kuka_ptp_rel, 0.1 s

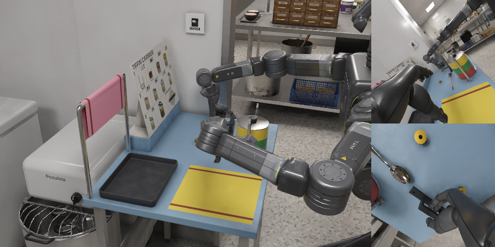R joints 86 20 -99 39 -80 103 -167, 497 -237 871, -89 -10 -45, 45 5 -89, 17, tips 15 31 124, 23 63 125, 7 63 125, -10 40 66, -21 39 59. L joints 69 71 -62 95 144 -64 -71, 449 249 1029, 9 -49 -86, -15 85 -50, 96, tips 15 12 123, 21 -106 124, 4 -106 125, -13 -107 122, -28 -104 102. Torso joints 280. Base. Camera 234 1314 1642, 26 -85 -45, -96 -29 0

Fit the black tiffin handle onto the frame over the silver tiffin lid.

R: PTP_REL {A1 0.44, A2 1.80, A3 0.22, A4 3.66, A5 -0.33, A6 -1.61, A7 1.83}
R: GRIP(19.9)
R: SET_thumb({thumb_x 0.1, thumb_y -2.1, thumb_z 0.0})
R: SET_index({index_x 0.0, index_y 1.6, index_z 0.0})
R: SET_middle({middle_x 0.0, middle_y 2.1, middle_z 0.0})
L: PTP_REL {A1 0.01, A2 0.01, A3 0.00, A4 0.05, A5 -0.01, A6 0.03, A7 0.03}
